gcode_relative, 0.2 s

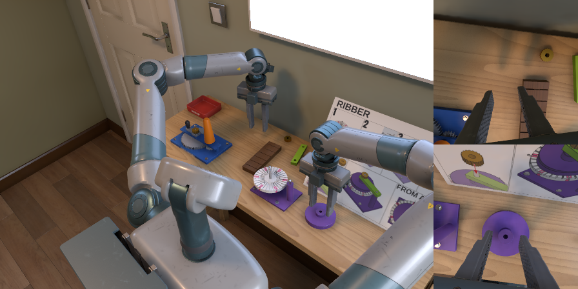R 481 16 50, 0 0 -100, 7 -100 0, 46. L 606 399 80, 0 0 -100, 34 -94 0, 42. Camera -167 -434 944, 44 64 -63, 76 -64 -11

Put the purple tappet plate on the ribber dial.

T1 G91 G1 X-0.5 Y0.7 Z-8.8
